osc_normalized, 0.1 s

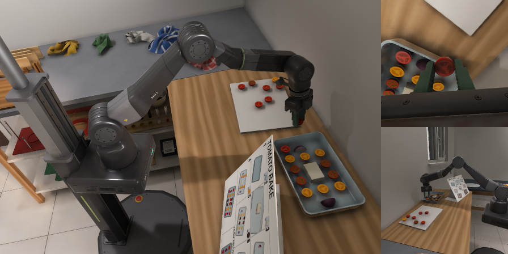R 760 143 97, 10 -9 -99, 65 76 0, 32. Base. Camera 540 -705 938, -17 69 -71, 99 11 -13

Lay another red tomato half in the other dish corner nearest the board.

[0.090, -0.085, -0.052, 0.000, 0.000, 0.000, 0.46, 0.000, 0.000, 0.000]
